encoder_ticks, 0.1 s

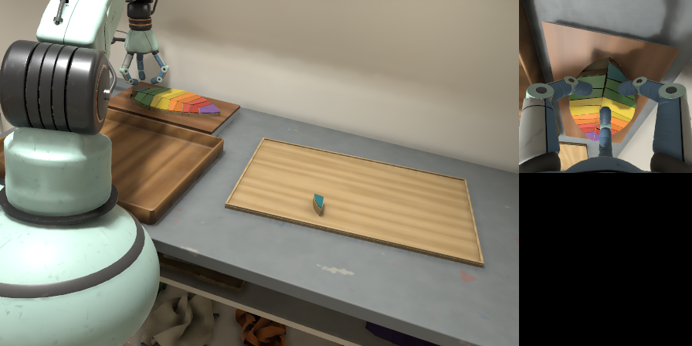R joints -24 62 43 -6 71 46, 603 264 71, -4 -7 -100, 94 -33 -2, 41, tips 0 -29 133, 25 14 133, -25 14 133. Torso joints 278. Base. Camera -535 -459 600, 82 25 -51, 35 -93 10
1775,2759,2537,1978,2861,2566,41,0,-29,133,25,14,133,-25,14,133,278,0,0,2048

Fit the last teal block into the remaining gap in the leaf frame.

1812,2652,2742,1979,2757,2564,41,0,-29,133,25,14,133,-25,14,133,278,0,0,2048
